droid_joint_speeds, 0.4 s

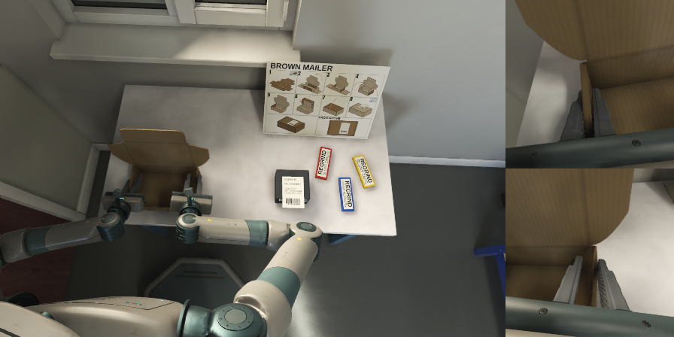R joints 34 28 -85 124 -15 -87 94, 514 -43 875, 78 12 -62, -1 -98 -21, 26. L joints 24 41 -77 120 -23 -76 84, 527 184 823, 81 2 -58, -1 -100 -4, 10. Torso joints 828. Base. Camera 177 -262 1969, 33 1 -94, 4 -100 0

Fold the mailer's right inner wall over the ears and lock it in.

[-0.01, -0.17, -0.17, -0.31, -0.29, -0.15, -0.12, 0.80, 0.00, 0.00, 0.00, 0.00, 0.00, 0.00, 0.00, 0.93, -0.001, 0.000, 0.000, 0.000]
